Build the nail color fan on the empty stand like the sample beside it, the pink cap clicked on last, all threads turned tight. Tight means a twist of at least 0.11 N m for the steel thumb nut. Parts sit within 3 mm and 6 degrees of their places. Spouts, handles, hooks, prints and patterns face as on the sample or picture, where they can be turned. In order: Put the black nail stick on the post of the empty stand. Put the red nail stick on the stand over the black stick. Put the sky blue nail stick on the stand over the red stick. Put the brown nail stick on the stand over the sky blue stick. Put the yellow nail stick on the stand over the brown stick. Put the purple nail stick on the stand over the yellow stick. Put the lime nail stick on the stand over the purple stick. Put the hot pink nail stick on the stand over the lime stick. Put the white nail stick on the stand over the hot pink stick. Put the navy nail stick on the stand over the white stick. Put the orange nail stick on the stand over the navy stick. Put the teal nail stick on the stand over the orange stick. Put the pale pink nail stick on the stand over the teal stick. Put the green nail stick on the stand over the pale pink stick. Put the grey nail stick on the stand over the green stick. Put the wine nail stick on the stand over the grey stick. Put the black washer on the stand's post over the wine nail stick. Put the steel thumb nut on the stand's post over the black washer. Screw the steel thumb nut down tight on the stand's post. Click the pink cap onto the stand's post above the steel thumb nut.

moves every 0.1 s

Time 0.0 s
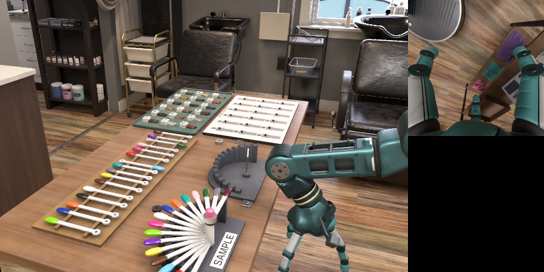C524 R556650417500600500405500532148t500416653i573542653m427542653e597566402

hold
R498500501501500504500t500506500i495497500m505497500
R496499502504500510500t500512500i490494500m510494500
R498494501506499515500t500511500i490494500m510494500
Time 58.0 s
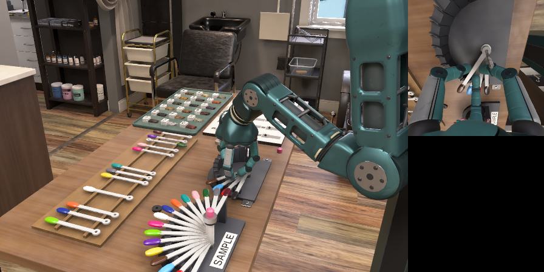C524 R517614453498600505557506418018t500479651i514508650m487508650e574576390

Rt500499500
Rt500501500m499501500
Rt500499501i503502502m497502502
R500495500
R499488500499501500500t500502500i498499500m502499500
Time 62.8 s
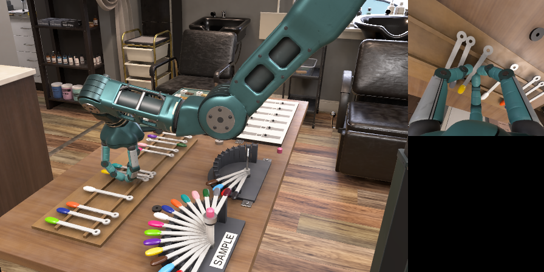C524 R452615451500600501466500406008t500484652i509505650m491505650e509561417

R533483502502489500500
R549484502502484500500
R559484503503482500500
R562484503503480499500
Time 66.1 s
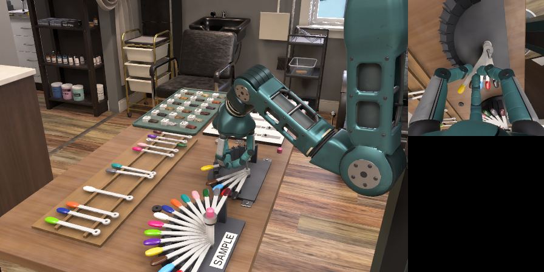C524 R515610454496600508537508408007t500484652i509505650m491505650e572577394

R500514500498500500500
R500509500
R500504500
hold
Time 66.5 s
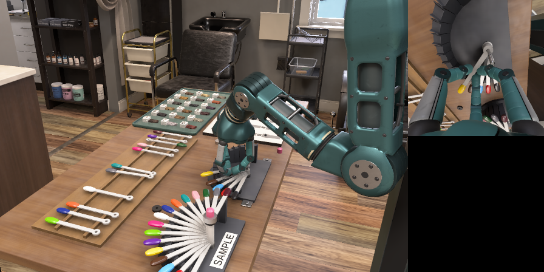C524 R515614454496600506538507408007t500484652i509505650m491505650e572577394

hold
R502500500
R504500500t500505497i498499499m501499499
Rt500499499i505503501m495503501
Rt500494500i510506503m490506503
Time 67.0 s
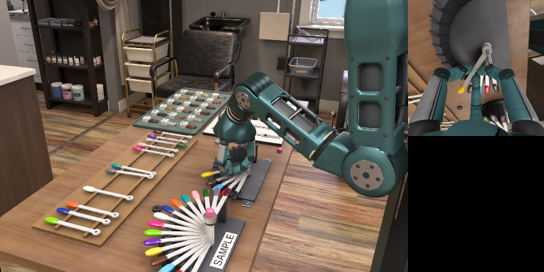C524 R516614454496600506537507408010t500483652i509505650m490506650e573577393

Rt500494500i511506503m490506503
hold
Rm495503501
Rm496503501
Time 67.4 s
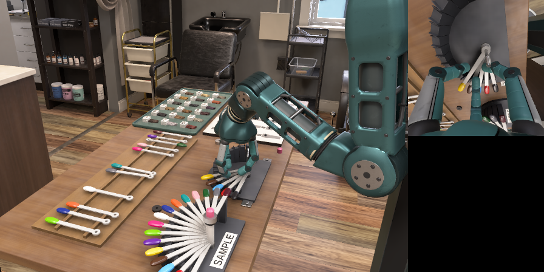C524 R516613454496600506537507408027t500477652i519511652m482510652e573577393

R499498500i499500500m499501501
R500492500t500504499i495497498m504497499
R495485507500502500500t500507498i490494496m510494496
R487480517500506500500t500508497i489494495m511494495
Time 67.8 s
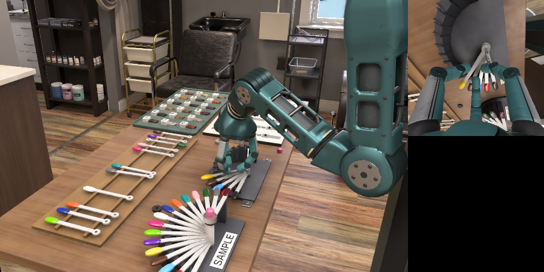C524 R515610455496600506537507407019t500481651i515509651m485509651e571577395

R477481529499511500500t500500502i501501502m499501502
R468485539498515499500t500499501i502501502m498501502
R463489546498517499500t500497502i505503503m495503503
R463493547498518500500
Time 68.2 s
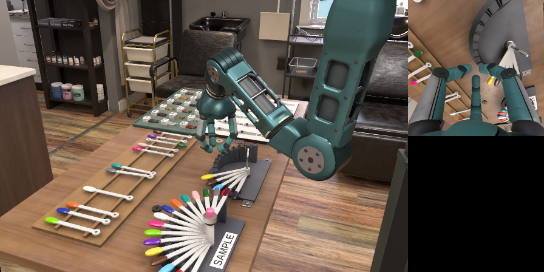C524 R503604470498600505518505402017t500482652i514508651m486508651e551578412

R464496547499518500500
R464498547499518500500
R464502546499517500500
R464506546499517500500
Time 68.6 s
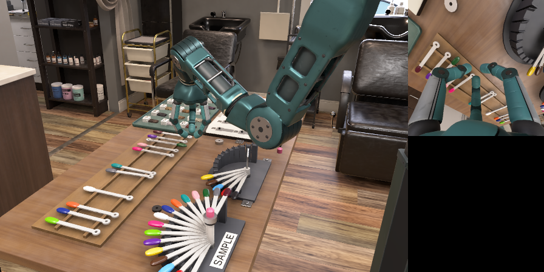C524 R490603488499600502494502400020t500481652i516509652m484509652e532570430

R465509544499517500500
R467511540499515500500
R473513534500513500500
R483517522500508500500
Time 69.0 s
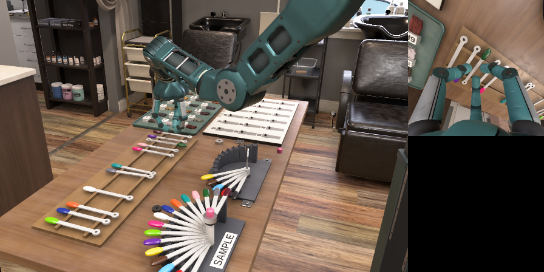C524 R475607505500600500472500404020t500481652i516509652m484509652e517556445

R492518510500504500500
R498515502
R499509500501500501500
R500505500
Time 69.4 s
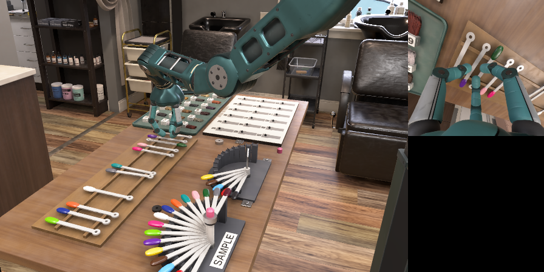C524 R472613510500600500466500406020t500481652i516509652m484509652e514552448

hold
hold
hold
R500505500
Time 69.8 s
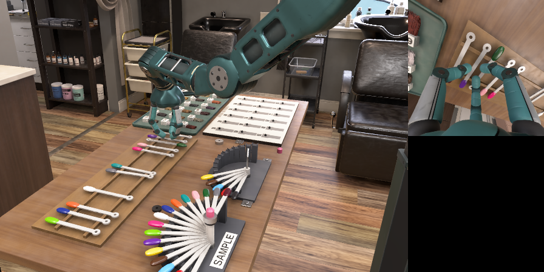C524 R472614510500600500466500406020t500481652i516509652m484509652e514552448

R500510500
R500511500
R500510500
R500507500
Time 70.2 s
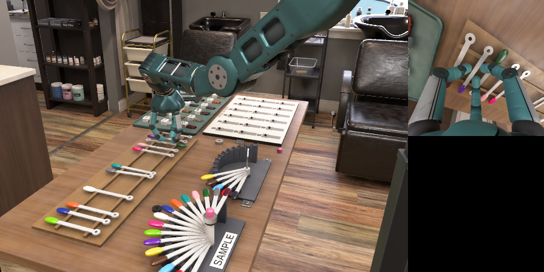C524 R472618510500600500466500406020t500481652i516509652m484509652e513551448

hold
R500502499
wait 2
Rt500505500i496498500m504498500
hold
